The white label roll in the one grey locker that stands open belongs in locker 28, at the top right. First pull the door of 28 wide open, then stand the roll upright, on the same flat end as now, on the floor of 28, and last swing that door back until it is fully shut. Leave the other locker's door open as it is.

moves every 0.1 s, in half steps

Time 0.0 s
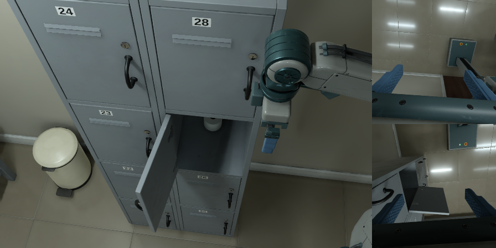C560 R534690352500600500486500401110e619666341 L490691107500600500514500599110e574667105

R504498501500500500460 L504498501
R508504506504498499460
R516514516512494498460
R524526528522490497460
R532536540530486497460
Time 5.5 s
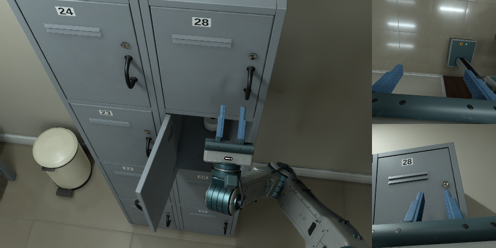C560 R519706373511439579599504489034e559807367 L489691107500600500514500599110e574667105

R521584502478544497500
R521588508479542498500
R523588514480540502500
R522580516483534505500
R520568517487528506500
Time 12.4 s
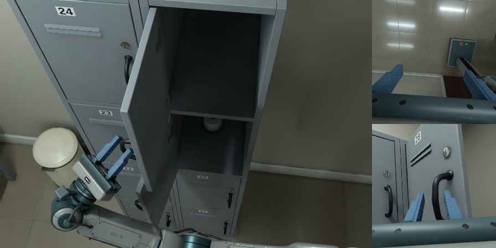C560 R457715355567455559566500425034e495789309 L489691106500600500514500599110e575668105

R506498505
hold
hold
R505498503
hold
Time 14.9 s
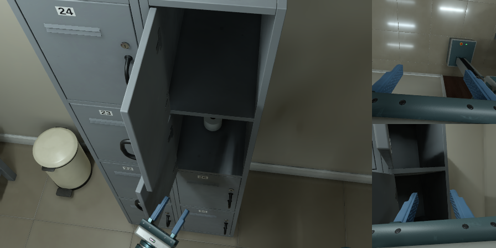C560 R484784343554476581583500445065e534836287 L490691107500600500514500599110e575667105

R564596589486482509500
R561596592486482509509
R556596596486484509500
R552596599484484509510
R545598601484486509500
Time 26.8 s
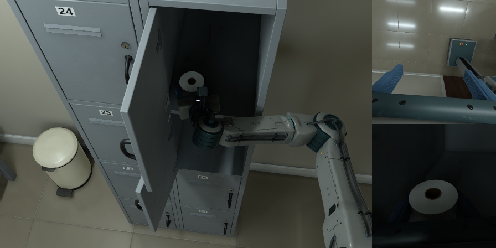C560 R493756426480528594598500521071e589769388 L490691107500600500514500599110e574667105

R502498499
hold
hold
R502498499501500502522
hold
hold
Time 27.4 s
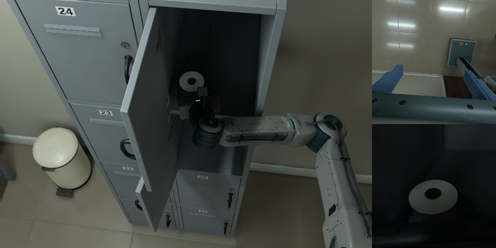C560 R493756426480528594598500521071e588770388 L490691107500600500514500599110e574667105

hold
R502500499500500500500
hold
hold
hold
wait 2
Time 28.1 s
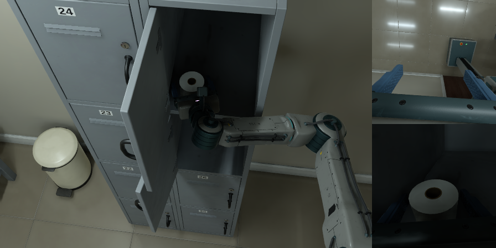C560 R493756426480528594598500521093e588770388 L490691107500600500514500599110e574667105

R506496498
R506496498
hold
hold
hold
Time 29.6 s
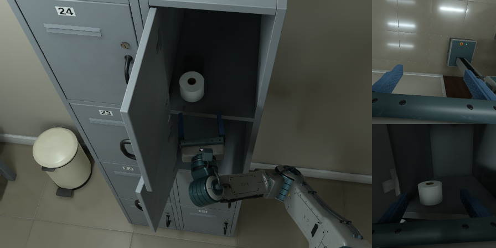C560 R499748394494492600600500506093e566811366 L489691107500600500514500599110e574667105

R527470399548524499500
R522472398547524497491
R517472396547524497500
R512472393547526496488
R504470387546526494500
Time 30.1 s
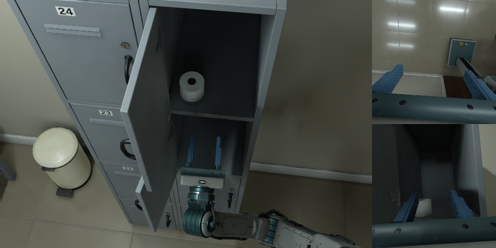C560 R503742371511459590599500488056e555832337 L490691107500600500514500599110e575667105

R496470382544530492485
R481468374537532492500
R466468368531536492493
R446468370521536493500
R430470378511536494500
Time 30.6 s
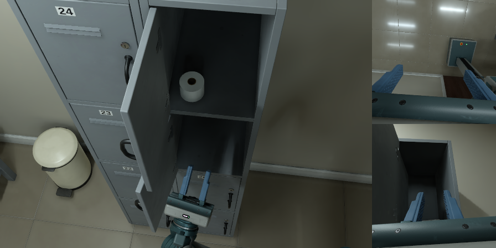C560 R498736346528440575594500465034e542839302 L490691107500600500514500599110e575667105

R413470391500536500500
R401470406490534503500
R390468430487532506500
R385466455488530508500
R384464493490526507500
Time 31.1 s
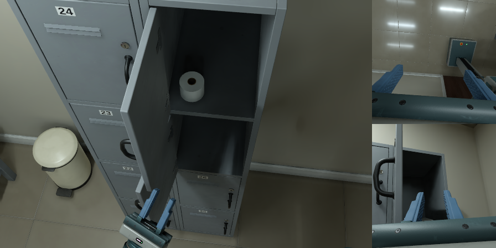C560 R476730329547445569583500444034e519824282 L489691106500600500514500599110e575667105

R386464526490520507500
R391464560491516505500
R400462580493514504500
R418462585493516504500
R443460583493520504500
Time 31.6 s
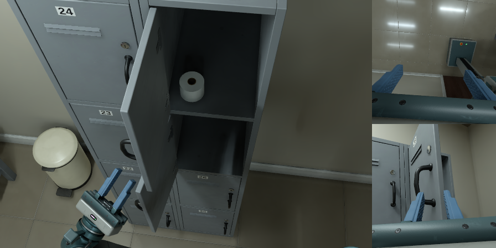C560 R457724339556450566576500435034e500803295 L489691107500600500514500599110e575667105

R476458577493522504500
R508456571493522504500
R530458562495516504500
R539464549497510503500
R531476532
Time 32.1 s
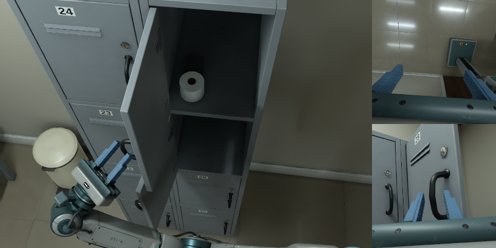C560 R456716353566454559567500425034e495790307 L489691107500600500514500599110e575668105

hold
hold
R503496501500500500466
hold
hold
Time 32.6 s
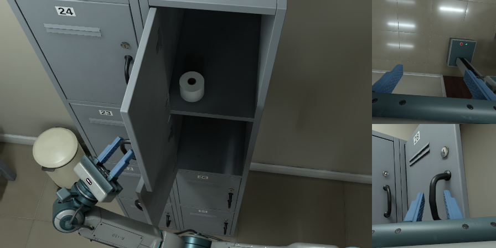C560 R458715354567455559566500425034e495790309 L489691107500600500514500599110e575668105

hold
R506498505
hold
hold
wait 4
R504500507
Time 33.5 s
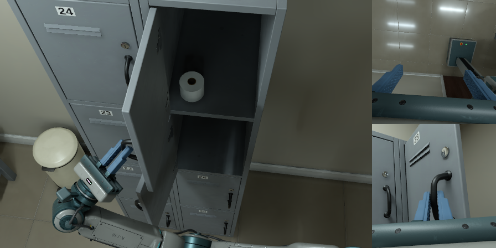C560 R458715354567455559566501425012e495790309 L489691107500600500514500599110e575668105

R503500510
hold
hold
hold
R526500502499498498500
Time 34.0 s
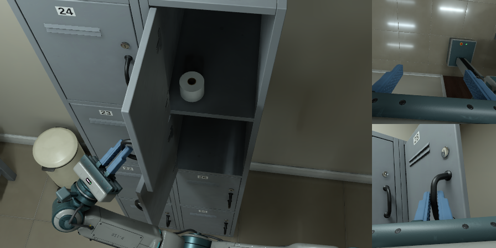C560 R458715354567455559566501425012e495790309 L489691106500600500514500599110e575667105

R551500496
R586500492499496498500
R610500490499496498500
R627500497499496498500
R636500505499496498500
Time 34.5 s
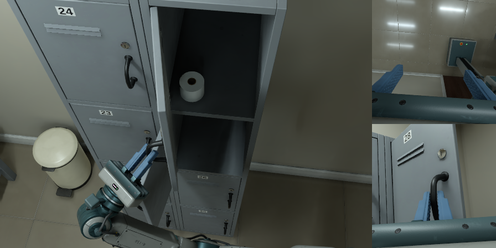C560 R475715352565454561569501428012e502802309 L489691106500600500514500599110e575667105

R636500518499496498500
R635500528499496498500
R630500540499496498500
R625500550499494498500
R621500562499494498500
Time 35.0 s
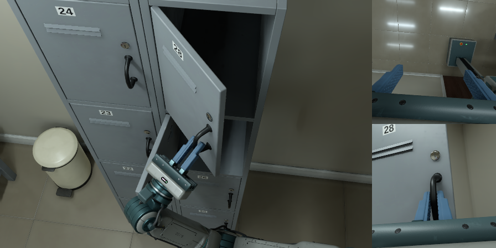C560 R501715357561454564573501431011e516815319 L490691106500600500514500599110e575667105

R615500572499494498500
R608500583499494498500
R601502592499492498500
R591502601502494499500
R583502608500494500500
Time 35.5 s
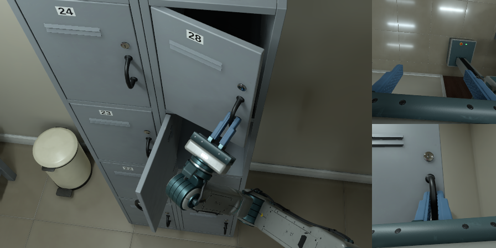C560 R522715374557453568577500436011e539815349 L490691106500600501514499599110e575667105

R568502608501494502500
R556502604501494502500
R541502588
R528502567498498501500
R515500539
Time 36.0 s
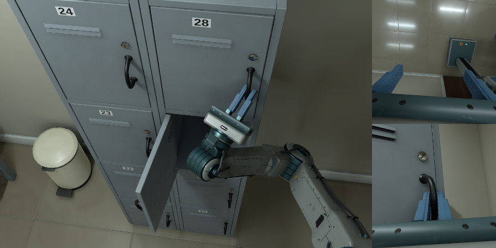C560 R532715392553453570579500439012e569795377 L490691107500600500514500599110e574667105

R507500517
hold
hold
hold
hold
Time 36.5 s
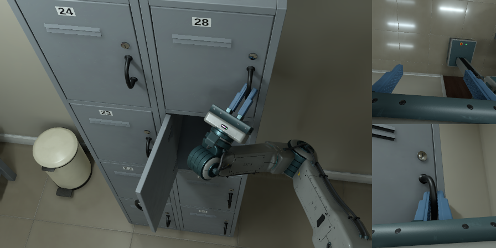C560 R532715392554453570579500439011e572792379 L489691106500600500514500599110e574667105

R506500511500502500522
hold
hold
hold
hold
hold
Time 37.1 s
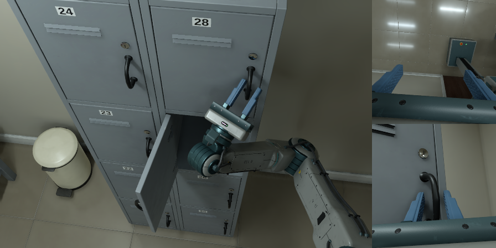C560 R532715394554453570579500439033e573792380 L490691108500600500514500599110e574667105

R496504487
R483514472
R467528450
R451540432
R440550418
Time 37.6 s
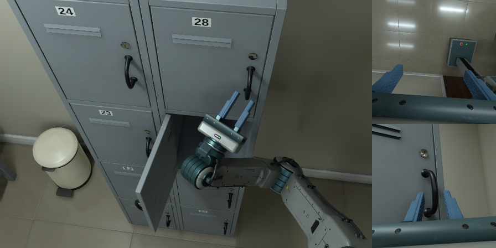C560 R528719388554453570579500439033e563804370 L490691107500600500514500599110e574667105

R437552413
R442546418
R455538430
R472526450
hold
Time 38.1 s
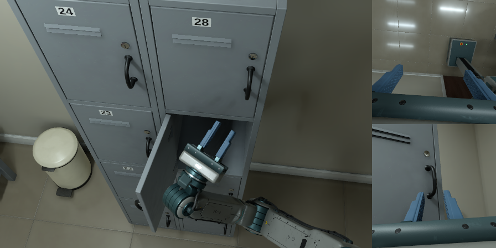C560 R515729372554453570579500439033e545822344 L489691107500600500514500599110e575667105

hold
R503500501
R501500504
hold
hold
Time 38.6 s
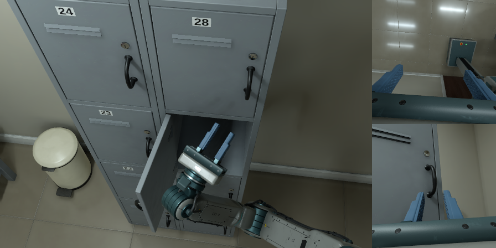C560 R515729372554453570579500438033e544824342 L490691107500600500514500599110e575667105

hold
R503498497
R503498497
R503498497
hold
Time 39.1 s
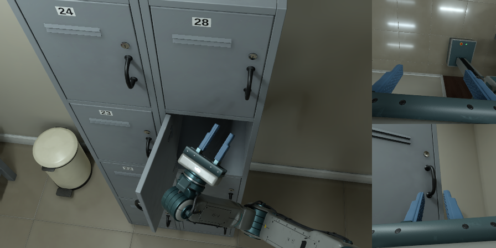C560 R515729371554453569579500438033e543824341 L490691107500600500514500599110e575667105

hold
hold
hold
hold
hold
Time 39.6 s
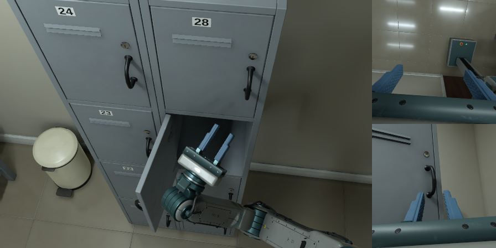C560 R515729371554453569579500438033e543824341 L489691107500600500514500599110e575667105

hold
hold
hold
hold
hold
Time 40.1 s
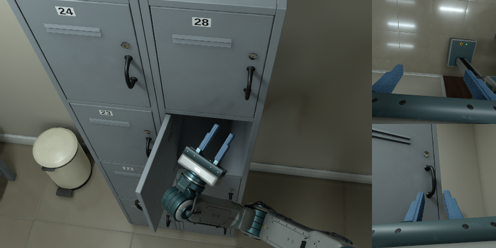C560 R515729371554453569579500438033e543824341 L490691107500600500514500599110e575667105

done
